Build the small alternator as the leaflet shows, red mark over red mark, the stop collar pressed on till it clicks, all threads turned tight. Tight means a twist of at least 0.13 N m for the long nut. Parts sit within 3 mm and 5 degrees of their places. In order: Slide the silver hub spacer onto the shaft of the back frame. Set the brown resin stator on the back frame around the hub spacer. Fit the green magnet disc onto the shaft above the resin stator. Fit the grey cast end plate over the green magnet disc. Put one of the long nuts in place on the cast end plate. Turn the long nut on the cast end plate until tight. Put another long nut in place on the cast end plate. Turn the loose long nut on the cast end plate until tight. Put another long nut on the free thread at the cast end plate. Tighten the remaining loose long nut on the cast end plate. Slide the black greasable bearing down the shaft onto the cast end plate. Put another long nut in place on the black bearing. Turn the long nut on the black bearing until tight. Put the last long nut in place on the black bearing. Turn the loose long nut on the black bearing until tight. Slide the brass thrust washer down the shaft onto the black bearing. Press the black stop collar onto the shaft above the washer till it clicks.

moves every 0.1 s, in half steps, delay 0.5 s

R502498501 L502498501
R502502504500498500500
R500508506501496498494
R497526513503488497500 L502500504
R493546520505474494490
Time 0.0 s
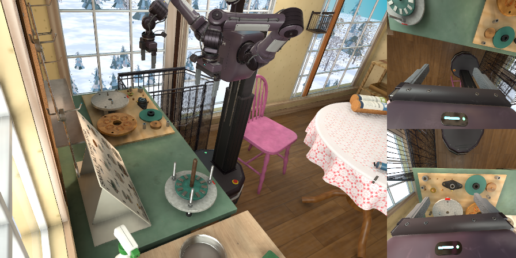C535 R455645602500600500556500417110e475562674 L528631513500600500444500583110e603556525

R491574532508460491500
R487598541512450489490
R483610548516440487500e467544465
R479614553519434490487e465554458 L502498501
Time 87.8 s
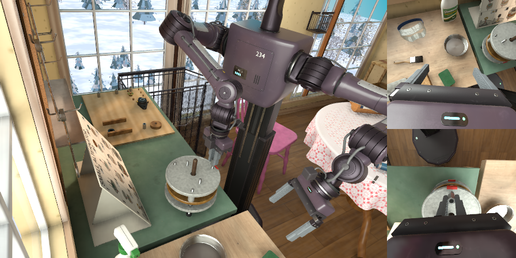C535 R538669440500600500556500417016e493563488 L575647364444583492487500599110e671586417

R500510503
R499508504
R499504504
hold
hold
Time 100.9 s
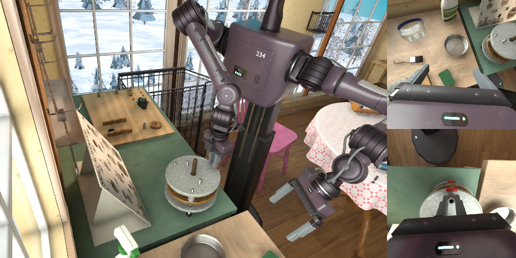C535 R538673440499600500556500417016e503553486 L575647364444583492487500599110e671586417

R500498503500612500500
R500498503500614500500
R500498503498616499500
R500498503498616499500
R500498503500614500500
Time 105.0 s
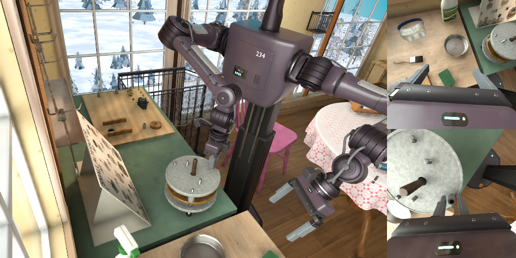C535 R538673440500600500537500593026e493567487 L575647364444583492487500599110e671586417

R500500503500386500500e513492497
R499498504500386500500e507496498
R499498504500386500500e501502498
R500498503500386500500e497508497
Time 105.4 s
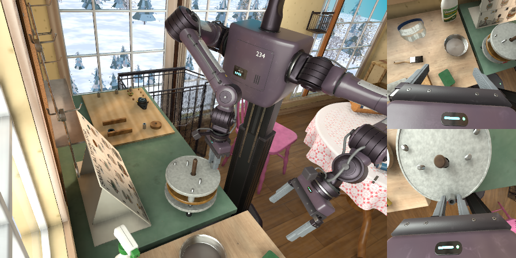C535 R538673440500600500452500588026e498559486 L575647364444583492487500599110e671586417

R500498503500386500500e500504497
R500498503500386500500e504500498
R500500503500384500500e505502497
R500498503500384500500e501502498
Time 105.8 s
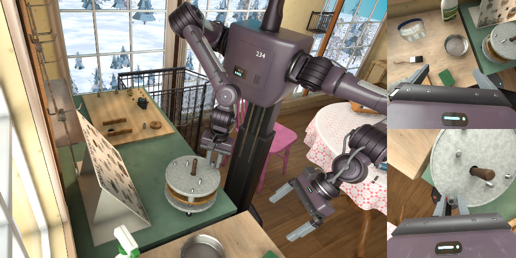C535 R538673440500600500402500520026e501555486 L575647364444583492487500599110e671586417

R500498503498386499500e498504499
R499500504500386500500e501502498
R499500504500386500500e503504497
R500498503500386500500
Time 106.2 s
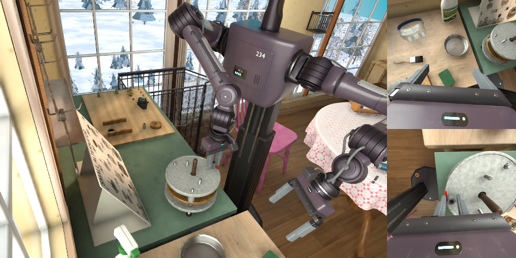C535 R539673440500600500421500438026e501556486 L575647364444583492487500599110e671586417

R500498503500392500474
R500498503500434500500
R500498503500478500500
hold
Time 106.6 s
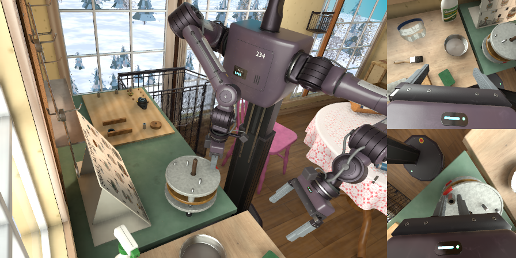C535 R538673440500600500497500400026e501556486 L575647364444583492487500599110e671586417

R499500504500500500500
hold
hold
hold
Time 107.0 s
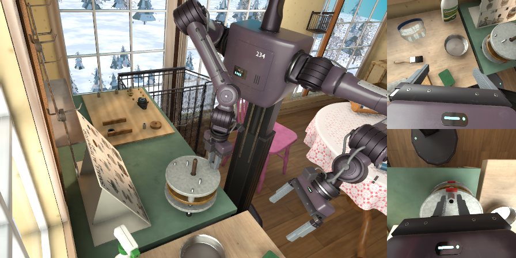C535 R539673440500600500556500417026e504552486 L575647364444583492487500599110e671586417

R500500503500548500500
R500500503500596500500
R500500500500614500500
R500500500500616500500
R500500500500616500500
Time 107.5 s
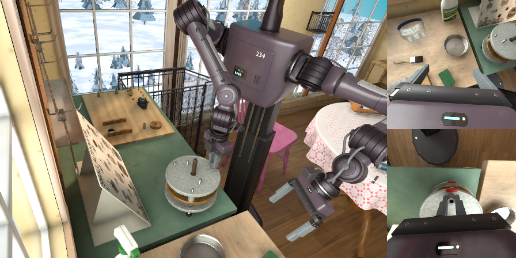C535 R539673440500600500556501417016e504552486 L575647364444583492487500599110e671586417

R500500500500614500500
R498500499500614500500
R498500499499616502500
R498500499499616502500
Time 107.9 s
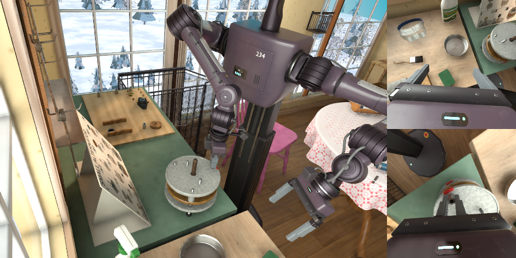C535 R539673440500600501491501400016e500557486 L575647364444583492487500599110e671586417

R498500499500616500500
R498500499500614500500
R496500499499614502500e494518500
R496500499499616502500e503508497
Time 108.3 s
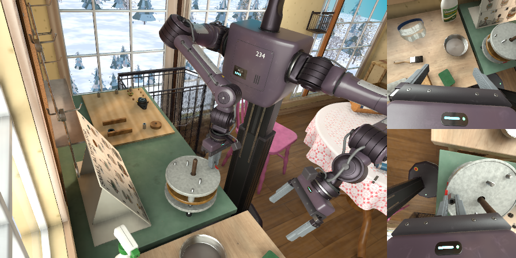C535 R539673440500600500418501442016e493566487 L575647364444583492487500599110e671586417

R496500499500616500500e501504498
R496500499500616500500e501502498
R494500500499614502500e505496497
R494500500499614502500e501500498
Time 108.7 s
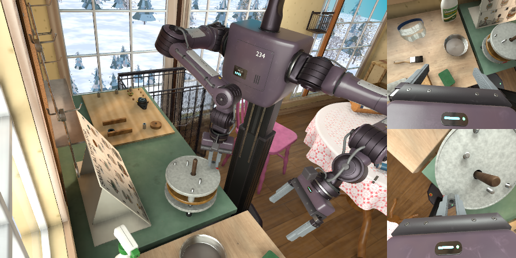C535 R539673440500600500403500526016e490574487 L575647364444583492487500599110e671586417

R494500500500616500500e505498497
R496500502500616500500e505496497
R496500502500614500500e507502495
R496500502500614500500e501502498
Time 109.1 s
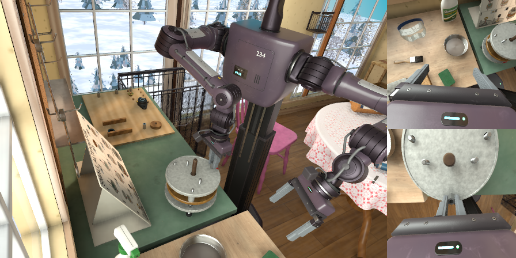C535 R539673440500600500458500591016e489575488 L575647364444583492487500599110e671586417

R496500502500616500500e501502498
R497500503502616501500e507498495
R497500503500608500510e503506497
R497500503500566500500
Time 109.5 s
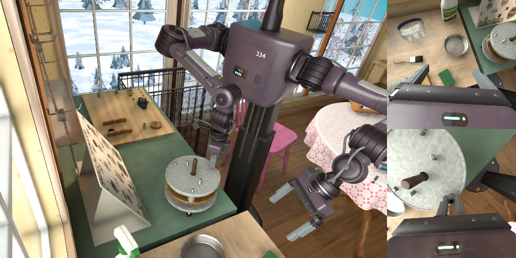C535 R539673440500600500542500591016e489575488 L575647364444583492487500599110e671586417

R497500503502522501500
hold
R500498503500500500500
hold
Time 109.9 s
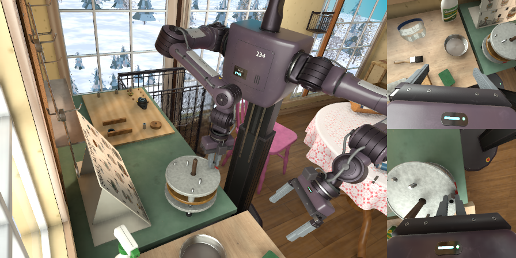C535 R539673440500600500596500526016e489575487 L575647364444583492487500599110e671586417

hold
hold
R499498504500452500500
R499498504500402500500e515468494
R502498504498386499500
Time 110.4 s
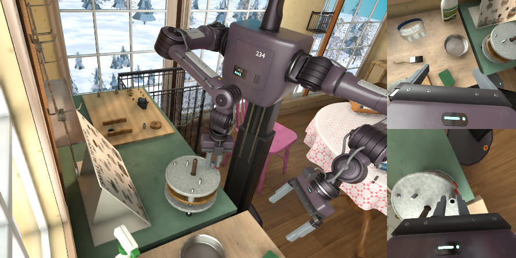C535 R538673440500600500600500507026e489576487 L575647364444583492487500599110e671586417

R503498503498386499500
R502498504500386500500e521464494
R499498504500386500500
R500498503500386500500
R500500503500386500500e529466493
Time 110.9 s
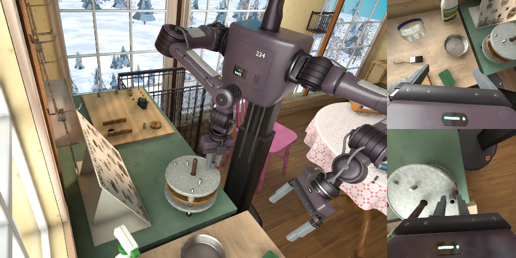C535 R538673440499600500591500542026e490573487 L575647364444583492487500599110e671586417

R500498503500384500500
R500498503500386500500
R500498503500386500500e519482495
R499498504500386500500e510492498
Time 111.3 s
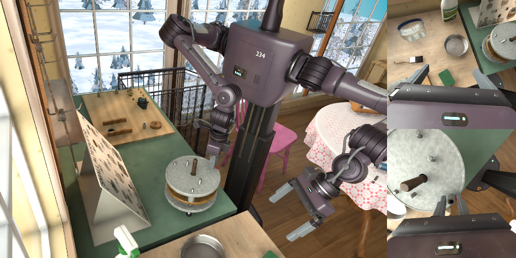C535 R538673440500600500527500596026e494565487 L575647364444583492487500599110e671586417

R499498504500386500500e507498498
R499498502500386500500e501502498
R500498503500386500500e497508497
R500500503500386500500e500506497
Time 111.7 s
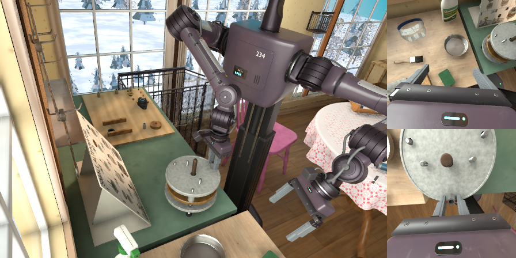C535 R539673440500600500443500582026e500557486 L575647364444583492487500599110e671586417

R500500503500386500500e504500498
R500498503500384500500e504500498
R500498503500384500500e501502498
R500498503500386500500e501500498
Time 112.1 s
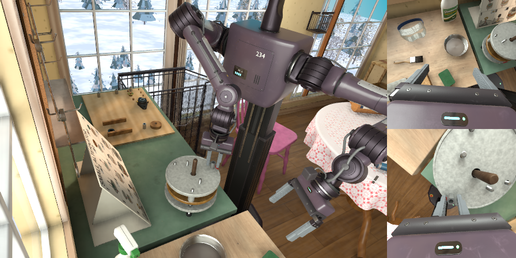C535 R538673440499600500400499510026e501556486 L575647364444583492487500599110e671586417

R500500503500386500500e505500497
R500500503500384500500e501502498
R499498504500386500500
R499498504500394500474
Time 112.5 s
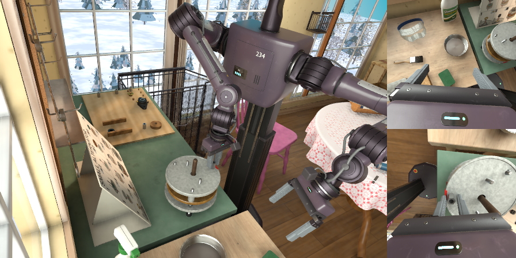C535 R538673440499600500429500430026e501556486 L575647364444583492487500599110e671586417

R500498503500434500500
R500498503500476500500
hold
hold
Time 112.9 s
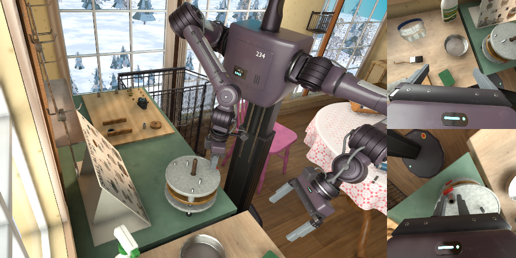C535 R539673440499600500508500400026e501556486 L575647364444583492487500599110e671586417

hold
hold
hold
R500500503500550500500
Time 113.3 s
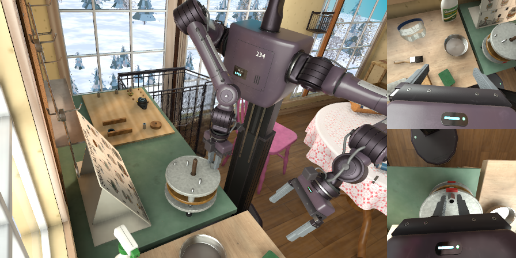C535 R539673440500600499556500417026e504552486 L575647364444583492487500599110e671586417

R500500503500598500500
R500500503500612500500
R500500503500614500500
R499500502500614500500
R500500500500614500500
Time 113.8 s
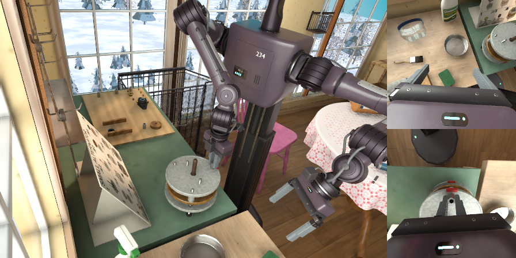C535 R539673440500600499556500417016e504552486 L575647364444583492487500599110e671586417

R500500500500614500500
R500500500498614499500
R498500499498614499500
R497500500500614500500
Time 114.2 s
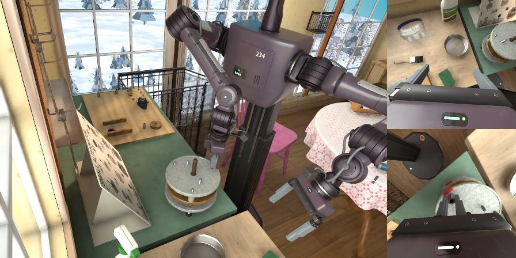C535 R539673440499600500481500402016e498559486 L575647364444583492487500599110e671586417

R497500500500614500500
R497500500499614502500e496524499
R497500500499614502500e503506497
R496500499499614502500e505494497
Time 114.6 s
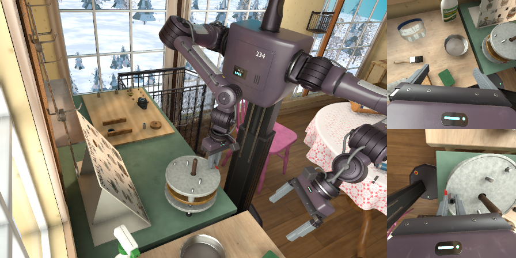C535 R539673440500600500413500451016e493568486 L575647364444583492487500599110e671586417

R494500500499614502500e501504498
R494500500499614502500e501504498
R494500500499614502500e501502498
R496500502499614502500e505496497
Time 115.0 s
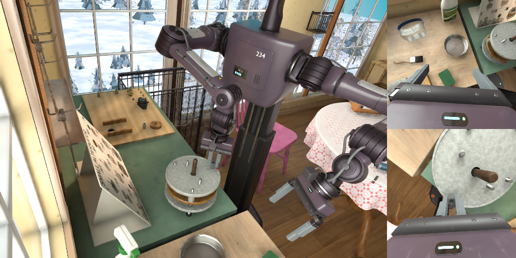C535 R539673440500600501406500535016e490575487 L575647364444583492487500599110e671586417

R496500502500614500500e501506498
R495500503500610500500e505500497
R495500503500596500500
R495500503500578500500e501508498
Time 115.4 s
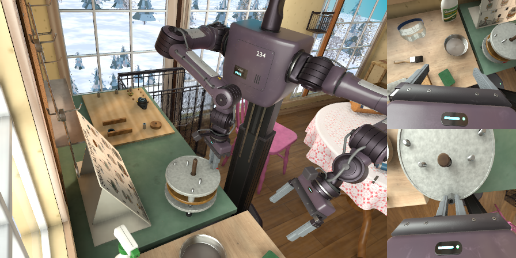C535 R539673440501600501466500594016e489575488 L575647364444583492487500599110e671586417

R495500503502558501500e507498495
R495500503502542501500e511488493
R495500503500524500500
hold
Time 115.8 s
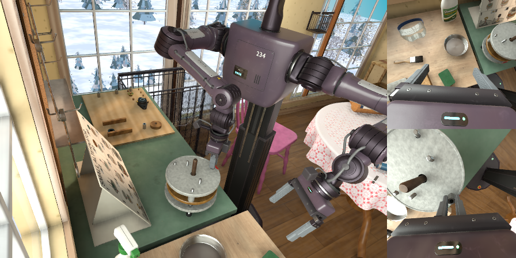C535 R539673440501600500548500588016e489575488 L575647364444583492487500599110e671586417

hold
hold
R499498504500500500500
hold
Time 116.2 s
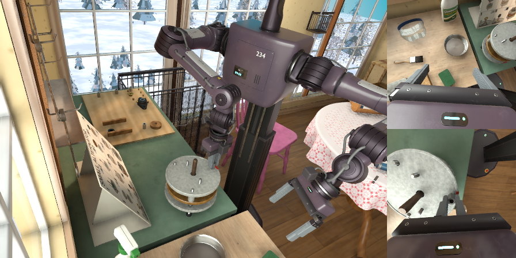C535 R539673440501600500581499558017e489575488 L575647364444583492487500599110e671586417

hold
hold
R499498504500500500513
hold
hold
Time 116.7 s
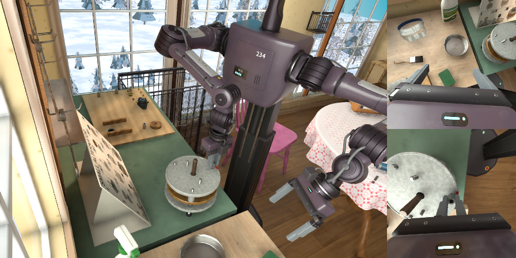C535 R539673440501600500583499556017e489575488 L575647364444583492487500599110e671586417

hold
hold
hold
hold
R499496502500502500500
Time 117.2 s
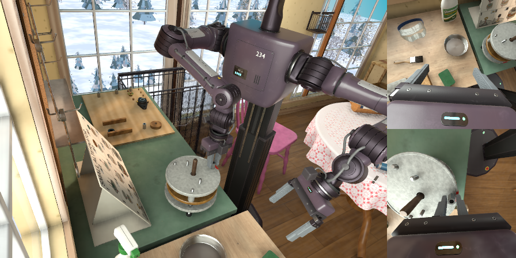C535 R538673440501600500583499556029e489575488 L575647364444583492487500599110e671586417

R497490503
R494480508499502502500
R490470515499500502500
R478468529500494500500
R464476546500490500500e470464535
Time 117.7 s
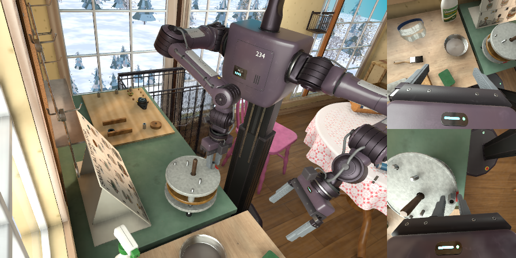C535 R538673440501600500583499556030e489575488 L575647364444583492487500599110e671586417

R448492568500488500500e459462552
R434508585500484500500e449476567
R426518594500482500500
R423524598500482500500
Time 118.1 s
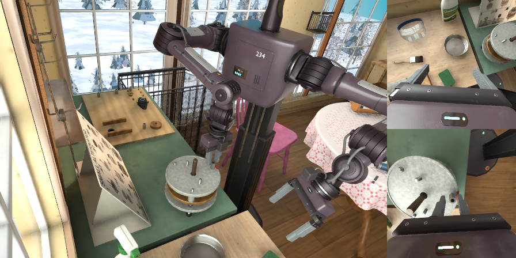C535 R537669441500600500584500555030e487572489 L575647364444583492487500599110e671586417

R421528601502482501500
R421528601502480501500
R422526599500480500500
R423526598500482500500e465540635
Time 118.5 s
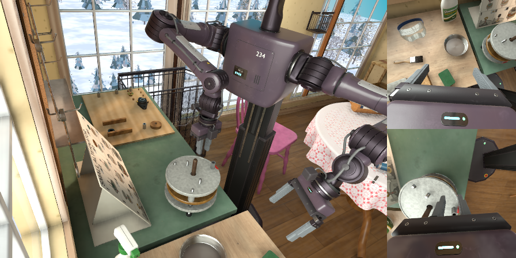C535 R526667455500600500578500563030e478566501 L575647364444583493487500599110e671586417

R422526599500482500500e480554642
R421528601502480501500e496554651
R421528601502480501500e515546643
R421528601502482501500e532540639
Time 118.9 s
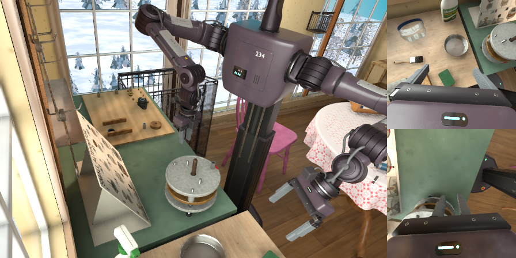C535 R509673476500600500568500573030e465567524 L575647364444583492487500599110e671586417

R422526599500482500500e547534634
R422526599499480502500
R424526593500480503500
R429524587502482501500
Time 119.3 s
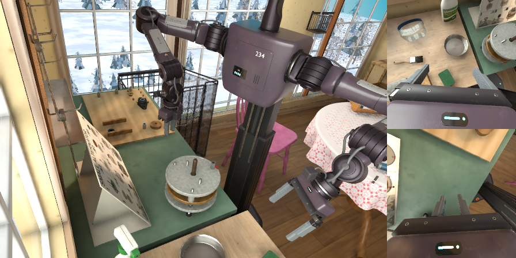C535 R491679497500600500557500582030e461577556 L575647364444583492487500599110e671586417

R444520570500486500500
R459514552499490502500
R476506532
R489502517502498501500
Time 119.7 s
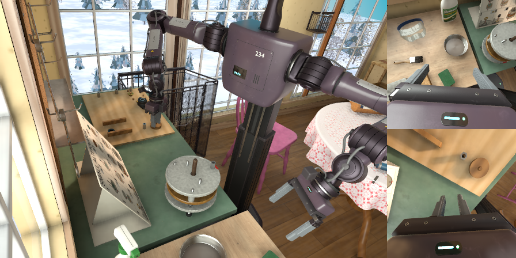C535 R474685518500600499545500590030e471585586 L575647364444583492487500599110e671586417

hold
hold
hold
hold
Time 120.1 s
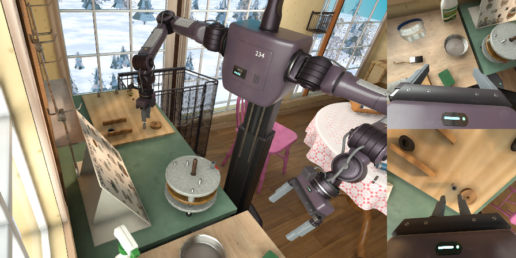C535 R461690534500600499535501594030e480587598 L575647364444583492487500599110e671586417

hold
hold
hold
R503500500
